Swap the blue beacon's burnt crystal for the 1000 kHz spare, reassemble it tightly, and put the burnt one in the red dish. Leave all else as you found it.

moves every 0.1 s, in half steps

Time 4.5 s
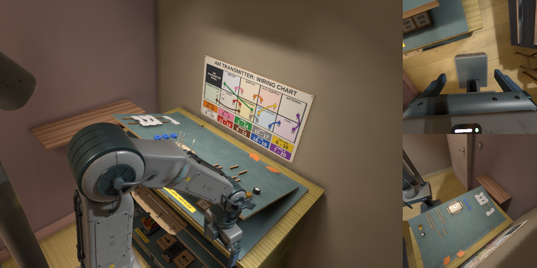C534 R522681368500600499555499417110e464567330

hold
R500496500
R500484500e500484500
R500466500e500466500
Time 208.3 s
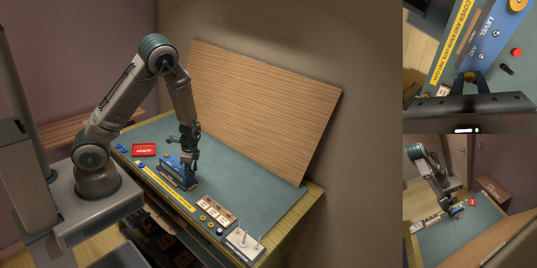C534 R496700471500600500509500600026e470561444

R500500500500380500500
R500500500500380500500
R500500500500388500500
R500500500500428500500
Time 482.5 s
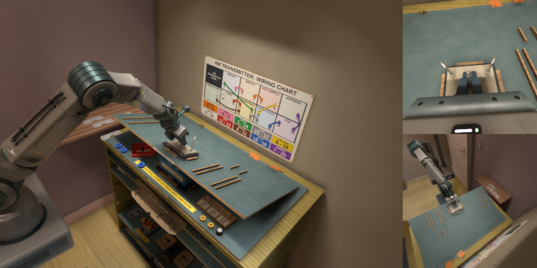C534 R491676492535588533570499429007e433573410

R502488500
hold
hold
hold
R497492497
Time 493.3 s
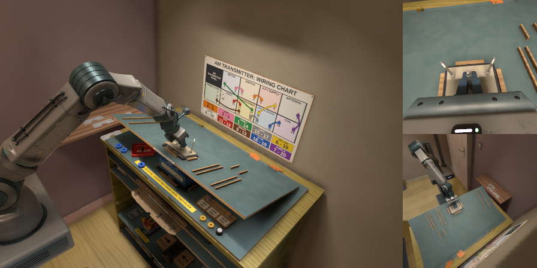C534 R490679492534588533570500428007e433574412

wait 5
R498498499500500500514
hold
hold
hold
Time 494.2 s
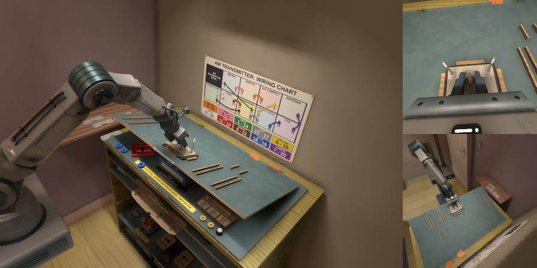C534 R490678492534588533570500429021e433574412

hold
hold
hold
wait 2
R502502500501500498500
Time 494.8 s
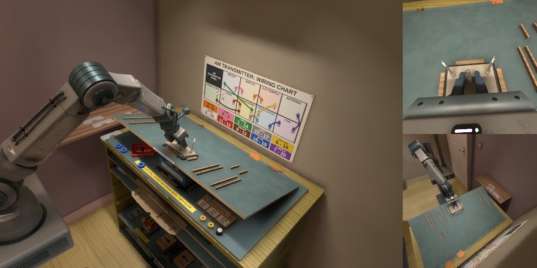C534 R490678491534588533570500428021e433574412

hold
hold
hold
R486466485
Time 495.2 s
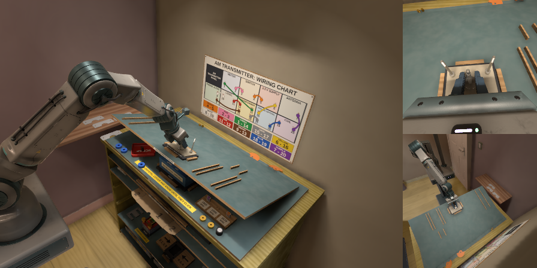C534 R490679491535588533570500428021e432574412

R468432470
R460410462
R464412467
R479410480
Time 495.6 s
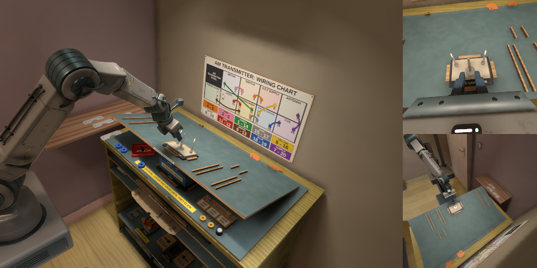C534 R483663485535587534570499428021e423563403

R492410492
R500440498
R500478502
hold
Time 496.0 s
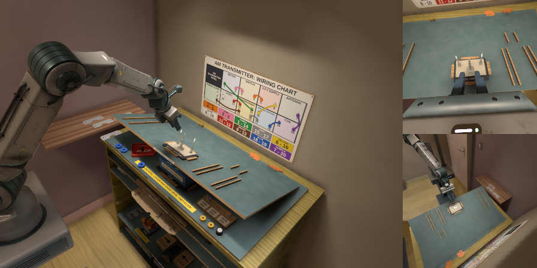C534 R483650484535588533570499428021e419559399

hold
B501500500
B509500500
B523500500
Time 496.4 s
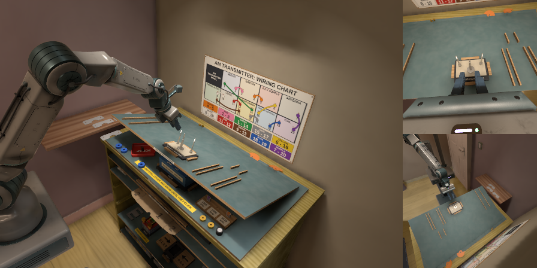C534 R483650485535587533570499428021e420559399

B540500500
B552500499
B558500499
B556500499
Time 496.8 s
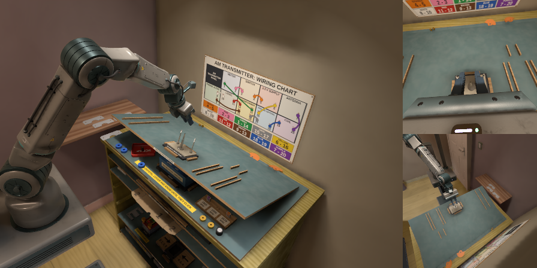C534 R498651498535588533570499428021e434559412

B549500499
B536500500
B520500500
hold
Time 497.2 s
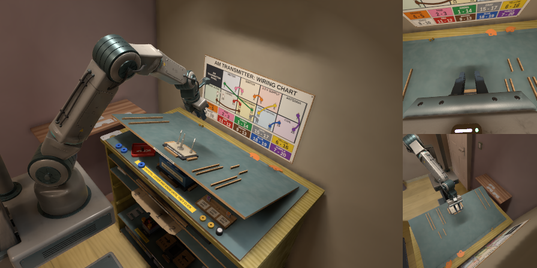C534 R510651509535588533570499428021e446559423

hold
hold
hold
hold
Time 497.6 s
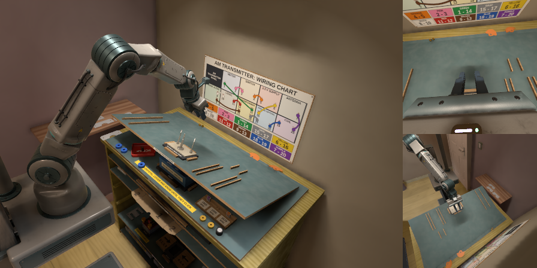C534 R509651508535588533570499428021e446559423

hold
hold
hold
hold
R501498496500500500512
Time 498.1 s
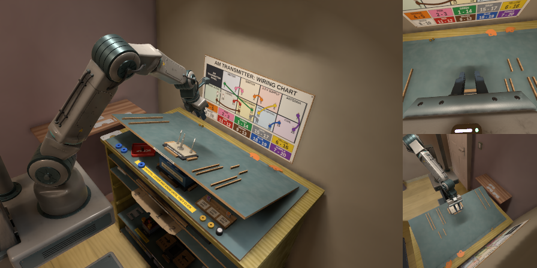C534 R509651508535588533570499428027e446559423

R505498478499500502500
R510498456497500503500
R519498422495500505500
R523500398494500508500
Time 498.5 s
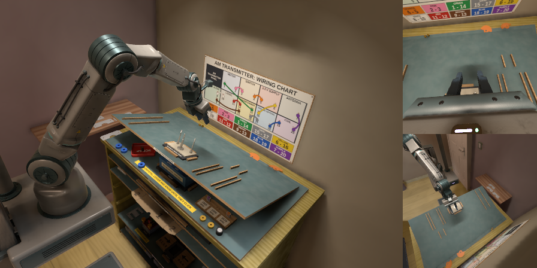C534 R512650497533589531570499428033e446558418

R525500381494500508500
R527500379493500506500
R522502376495500505500e491496426
R522506374495500505500e490498424
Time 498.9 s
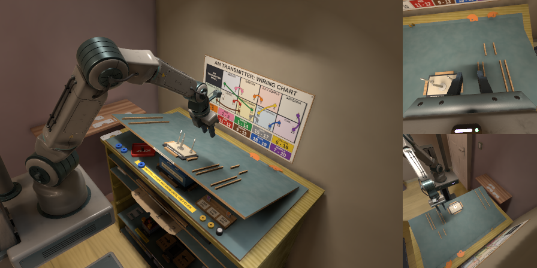C534 R517650472529592527570500428033e444556403

R521510362495500505500e486500421
R519514354497500505500
R517518346497500505500
R519522344497500505500
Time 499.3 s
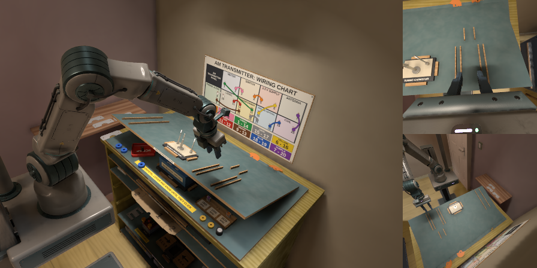C534 R520653441526593525570500428033e440557387

R518526348497500503500
R514528357497500503500
R509532374497502503500e493524434
R508536393497502503500
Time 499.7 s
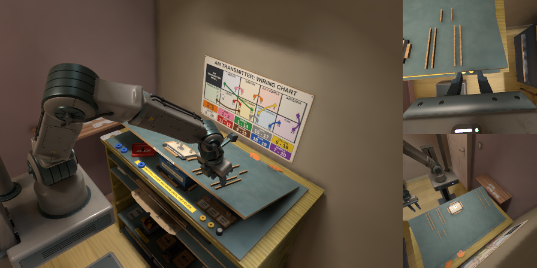C534 R523659413524594524569500428033e438561372

R506540421
R502546446
R497570472498500500500
R497594486
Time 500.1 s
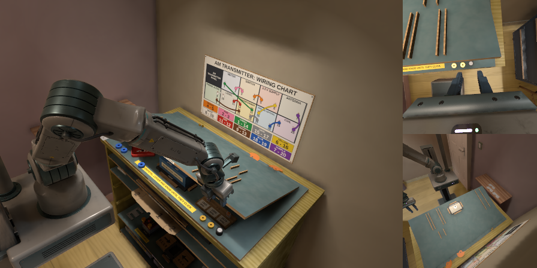C534 R523672403523595523569500428033e440566365

R497614495
R500622498
R503612503
R511596510
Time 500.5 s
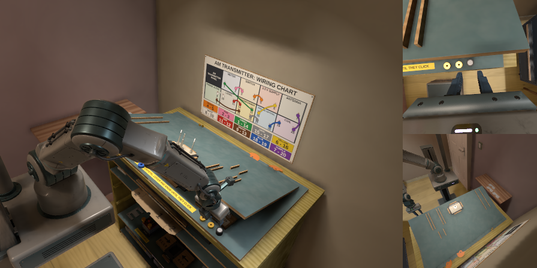C534 R523695404523595523570500428033e452575365

R518582516
R521574520
R519558520
R516538515
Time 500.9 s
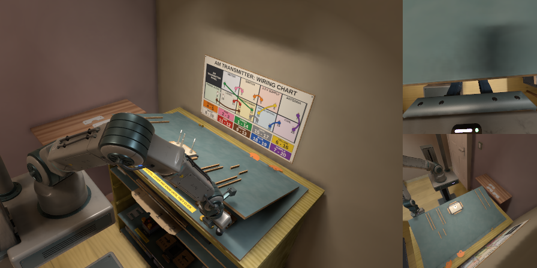C534 R527709407523595523570500428033e463584369

R508518506
R502506501
hold
hold
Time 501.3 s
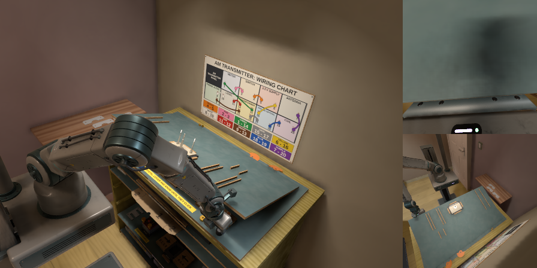C534 R527711408523595523570500428033e465586370

hold
hold
R502508501
R504516501e510516498
R502522501e512518497
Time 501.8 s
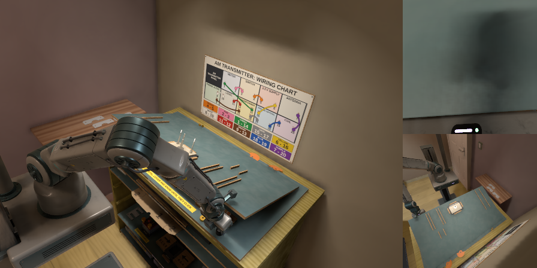C534 R528713408523595523570500428033e466587370

R500522500
R500518500
R502512500
hold
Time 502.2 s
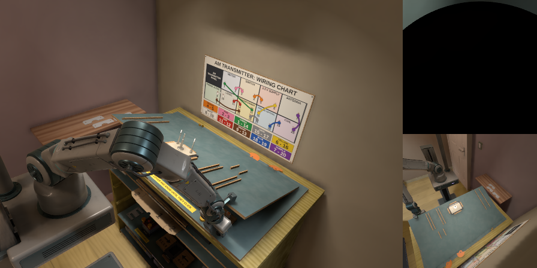C534 R528716408523595523570500428033e468590370

hold
R498500500500500500489
hold
R500500500
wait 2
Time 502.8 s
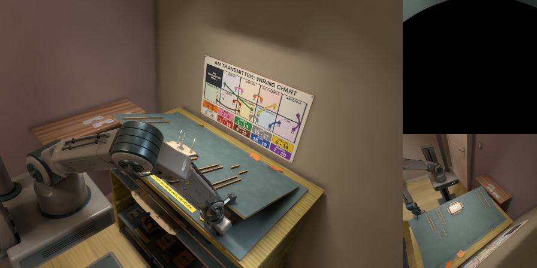C534 R528716408523595523570500428027e468590370

R500500500500500500495
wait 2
R500492500
R498482499
R494472493
R487464489
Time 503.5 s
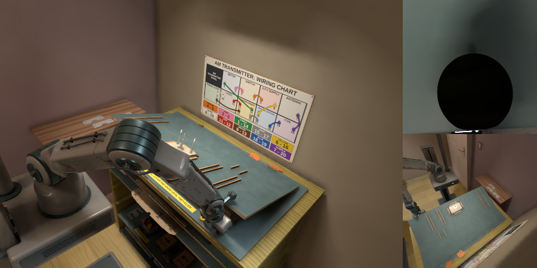C534 R528713408523595523569500428027e466588369

R482444484
R477426481
R479406482
R482394486
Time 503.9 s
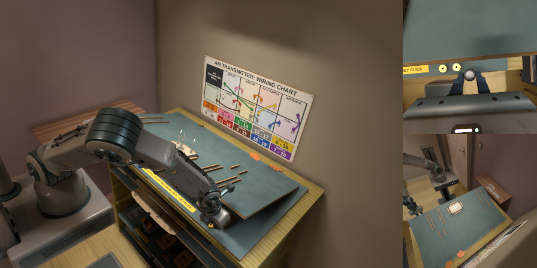C534 R524699404524595522569500428027e456578365

R490376492
R498366499e426448493
R503376503e440458498
R508402508500502500500
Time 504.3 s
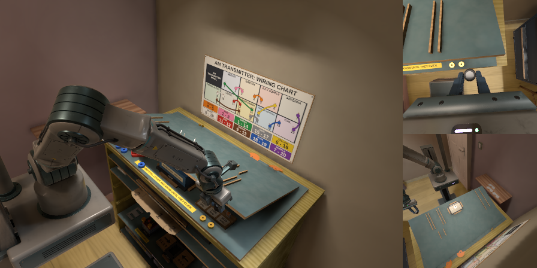C534 R523673403524595522569500428027e441567364

R525448521498518499500
R545490533495536497500
R560514547490552494500e549488595
R570516551488562493500
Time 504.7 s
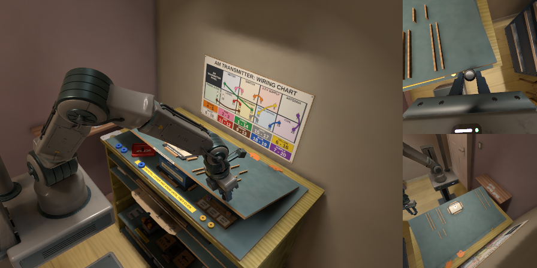C534 R531668409529595513552496415027e445563376

R570516553486568493500
R573518555486572495500
R575520558485574497500
R576522560484576500500
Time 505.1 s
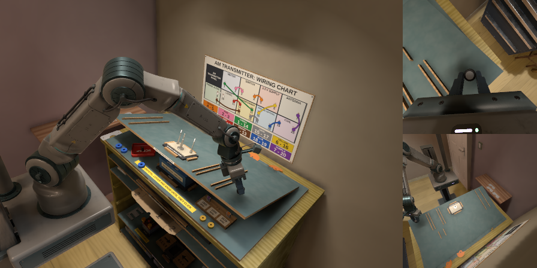C534 R543671418532594492512488401027e458567402

R571524557484572500500e578582605
R561524551484566502500
R553524543486562503500
R549524544489560505500
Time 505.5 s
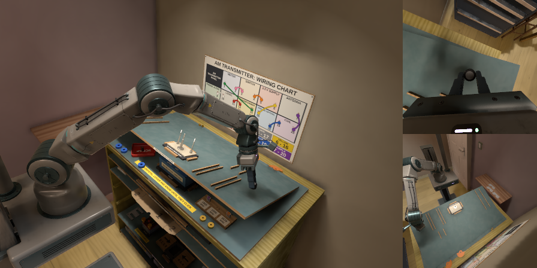C534 R558676430519592466459475412027e473585421

R540524540491552504500
R533524533493540504500
R526522525495530503500
R516526515497520503500
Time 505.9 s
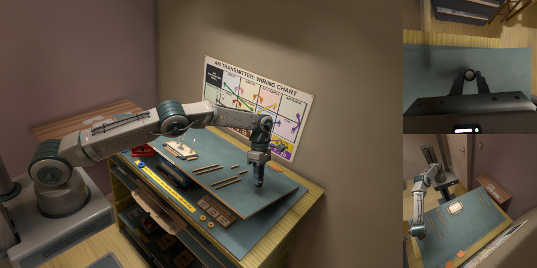C534 R566681437503590457435469431027e482611433

R503530503
R497520497
R497508495
hold
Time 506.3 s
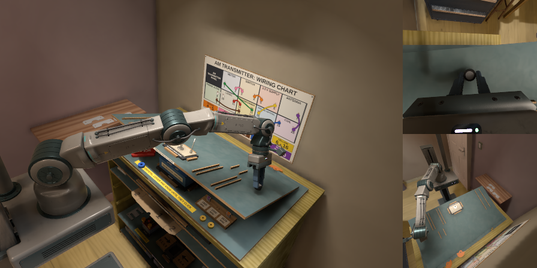C534 R566686438501590456433468433027e483617435

hold
hold
hold
R503502497
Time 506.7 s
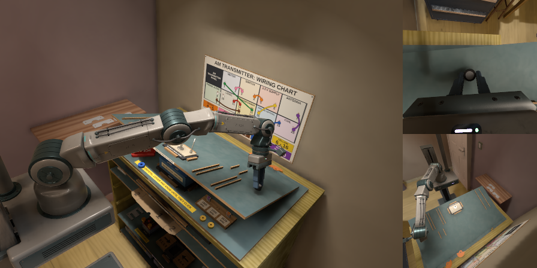C534 R566686437501590456433468433027e483617434

R504508493500502498500
R500514492
R496518493500500500500
R497512497
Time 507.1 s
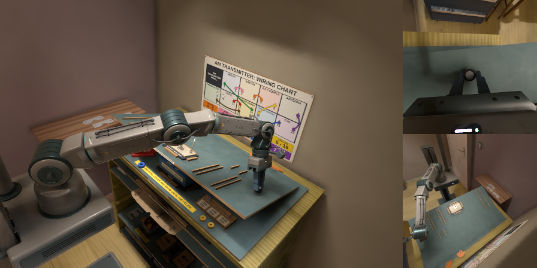C534 R566688436501590456432468434027e484617434

hold
hold
R498500500
hold
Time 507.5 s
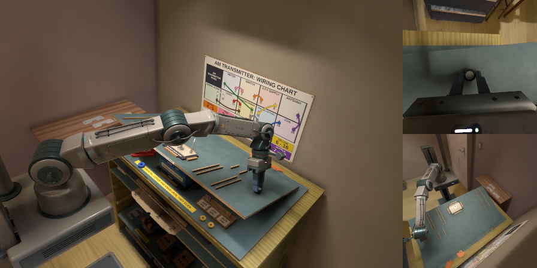C534 R566689436501590456432468434027e484617434

hold
hold
R500502500
hold
R500504500
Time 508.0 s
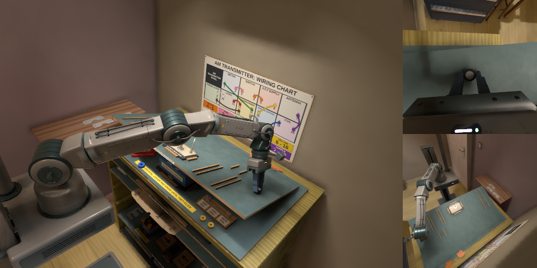C534 R566689436501590456432468434027e484617434

hold
R498504499
R498504499
R500504498
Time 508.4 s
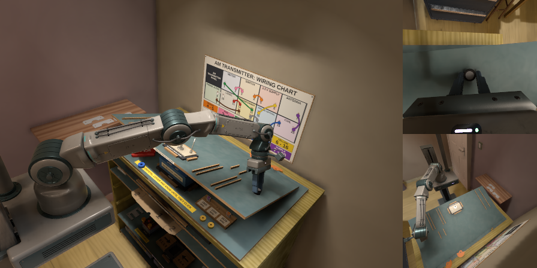C534 R565690436502590456432468433027e484617433

R500504498
R500500500
hold
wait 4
R500500498500500500510
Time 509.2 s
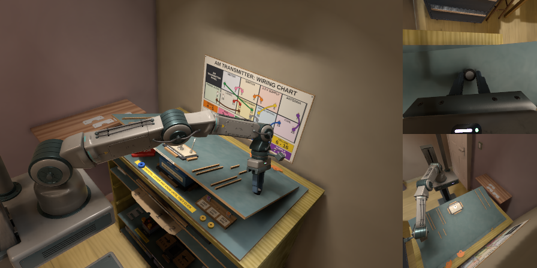C534 R565690436501590456432468433027e484617434

R500500498500500500507
hold
hold
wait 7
R506470507
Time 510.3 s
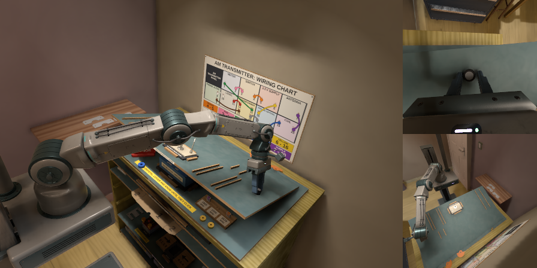C534 R565690436501590456432468434034e484617433

R511444512
R498442509501490498500
R479462497503480497500
R466466487503474497500
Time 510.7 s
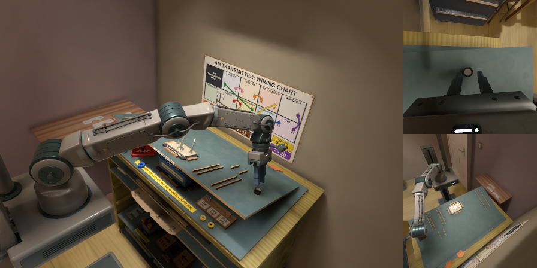C534 R565680437505590457437470429034e481607433

R457472483505466497500
R448478481509456496500
R437478476511448495500
R430478475509446496500
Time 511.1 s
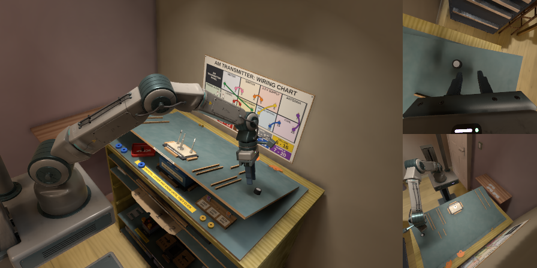C534 R555675433520592466460476412034e470582424

R418478474512438497500e421396426
R396478467514424499500e406396405
R379476459518414500500
R385480464517416504500
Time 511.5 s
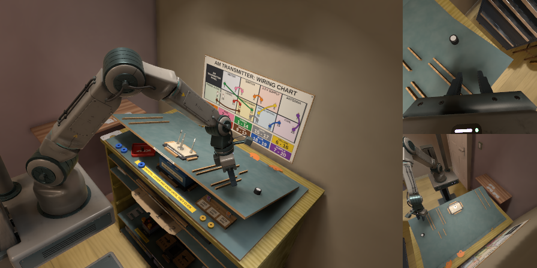C534 R535670427534594490509486401034e451561406

R400486470514424507500e421458408
R409490472514428507500e431474418
R414490473512436507500e439484418
R422490475510446508500e452494417
